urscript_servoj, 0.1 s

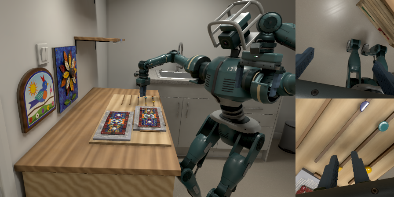R joints 58 108 -66 118 -84 79 78, 279 -491 69, -1 1 -100, -92 -38 0, 24. L joints 130 65 -91 113 -58 115 -125, 329 292 307, 0 0 -100, 0 -100 0, 110. Torso joints 337. Base. Camera 995 629 449, -54 -79 -29, -84 55 5
servoj([1.0098, 1.8911, -1.1604, 2.0510, -1.4650, 1.3839, 1.3647]) # right
rq_move(198) # right
servoj([2.2743, 1.1371, -1.5797, 1.9748, -1.0134, 2.0108, -2.1767]) # left
rq_move(0) # left
set_torso([0.337])
set_base([0.000, 0.000, 0.0000])

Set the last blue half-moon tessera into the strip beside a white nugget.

servoj([0.9933, 1.9343, -1.1862, 1.9426, -1.4380, 1.3540, 1.6746]) # right
servoj([2.2761, 1.1337, -1.5790, 1.9705, -1.0118, 2.0136, -2.1767]) # left
set_torso([0.335])
